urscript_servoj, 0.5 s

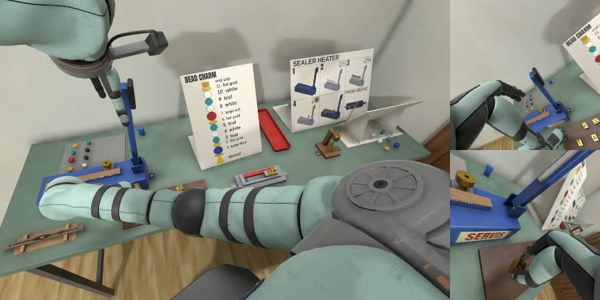R joints 53 -14 -34 46 44 -141 173, 483 0 70, 0 0 -100, 24 -97 0, 9, tips 13 23 104, 13 52 105, 6 37 53. L joints 128 31 -92 97 115 -89 121, 434 -73 426, 0 0 -100, -100 0 0, 81, tips 13 10 103, 18 -89 104, 3 -90 105. Torso joints 334. Base. Camera 80 -47 661, 51 -40 -76, -59 -81 3
servoj([0.9250, -0.2451, -0.5873, 0.8032, 0.7593, -2.4630, 3.0219]) # right
rq_move(226) # right
set_thumb([0.013, 0.023, 0.104]) # right
set_index([0.013, 0.052, 0.105]) # right
set_middle([0.006, 0.037, 0.053]) # right
servoj([2.2423, 0.5341, -1.6080, 1.6989, 2.0020, -1.5491, 2.1138]) # left
rq_move(0) # left
set_thumb([0.013, 0.010, 0.103]) # left
set_index([0.018, -0.089, 0.104]) # left
set_middle([0.003, -0.090, 0.105]) # left
set_torso([0.334])
set_base([0.000, 0.000, 0.0000])

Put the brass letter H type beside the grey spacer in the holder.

servoj([0.8155, -0.1138, -0.7099, 1.1116, 0.8491, -2.5514, 2.9125]) # right
rq_move(255) # right
set_thumb([0.014, 0.032, 0.102]) # right
set_index([0.014, 0.044, 0.103]) # right
servoj([2.2414, 0.5325, -1.6086, 1.6988, 2.0008, -1.5485, 2.1149]) # left
set_base([0.000, 0.000, 0.0003])
